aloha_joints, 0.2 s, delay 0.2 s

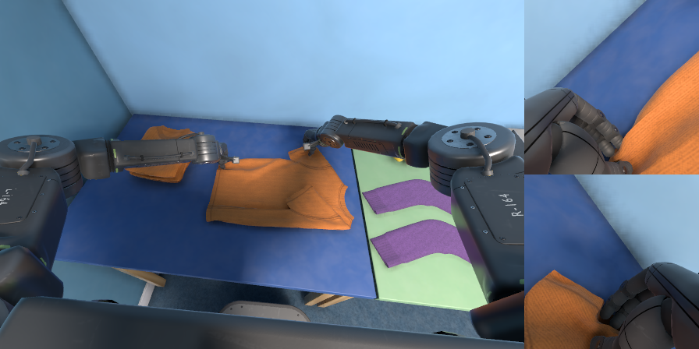R joints 81 21 -119 60 71 -26 43, 665 -120 794, 0 0 -100, 95 31 0, 16, tips 13 24 105, 18 54 105, 3 53 105, -10 52 102, -24 53 92. L joints 72 40 -103 91 34 -52 80, 580 175 794, 0 0 -100, -100 -4 0, 12, tips 12 -25 105, 18 -49 106, 3 -50 105, -10 -52 102, -23 -51 92. Torso joints 721. Base. Head 5 54. Camera 126 6 1381, 58 5 -81, 8 -100 0
[1.260, 0.696, -1.802, 1.584, 0.601, -0.908, 1.392, 0.15, 0.012, -0.025, 0.105, 0.018, -0.049, 0.106, 0.003, -0.050, 0.105, -0.010, -0.052, 0.102, -0.023, -0.051, 0.092, 1.416, 0.359, -2.078, 1.039, 1.236, -0.447, 0.744, 0.20, 0.013, 0.024, 0.105, 0.018, 0.054, 0.105, 0.003, 0.053, 0.105, -0.010, 0.052, 0.102, -0.024, 0.053, 0.092, 0.721, 0.000, 0.000, 0.000, 0.080, 0.949]

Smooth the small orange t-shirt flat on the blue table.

[1.253, 0.704, -1.803, 1.599, 0.590, -0.914, 1.400, 0.00, 0.012, -0.034, 0.104, 0.018, -0.038, 0.104, 0.003, -0.042, 0.105, -0.010, -0.045, 0.102, -0.023, -0.041, 0.092, 1.421, 0.381, -2.082, 1.082, 1.189, -0.451, 0.792, 0.01, 0.013, 0.033, 0.105, 0.018, 0.046, 0.105, 0.003, 0.045, 0.105, -0.011, 0.044, 0.102, -0.023, 0.045, 0.092, 0.720, 0.000, 0.000, 0.000, 0.080, 0.948]
